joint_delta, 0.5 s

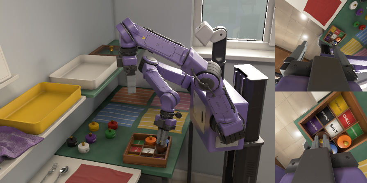R joints 113 20 83 128 -68 -81 89, 327 59 856, 25 24 -94, 70 -72 0, 15. L joints 160 9 27 49 48 -156 82, 474 215 1231, 0 0 -100, 0 -100 0, 94. Torso joints 591. Base. Camera 557 1340 1709, -9 -91 -41, -99 11 -3

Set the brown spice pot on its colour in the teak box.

R480496487503468505508485 L500501501501498502499500 B500500500
